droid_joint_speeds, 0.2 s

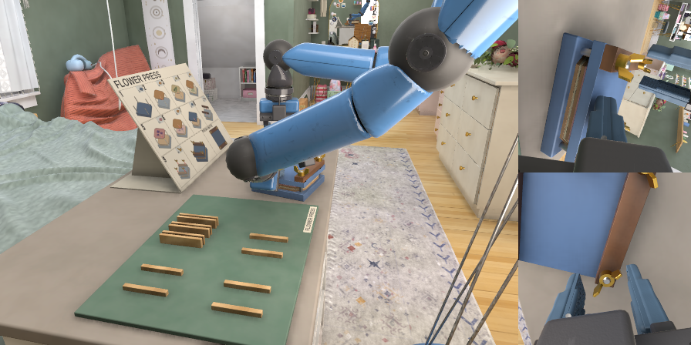R joints 1 17 79 0 -97 -103, 541 -226 79, 0 0 -100, 98 21 0, 46. L joints -15 28 35 71 -68 -21, 520 -105 59, -4 -90 -43, -2 -43 90, 0. Torso joints 752. Base. Camera 354 680 362, 24 -90 -36, -97 -25 -2

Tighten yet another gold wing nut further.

[-0.01, 0.00, 0.02, -0.01, -0.02, -0.68, 0.51, 0.00, 0.00, 0.00, 0.00, 0.00, 0.00, 1.00, 0.000, 0.000, 0.000, 0.00]
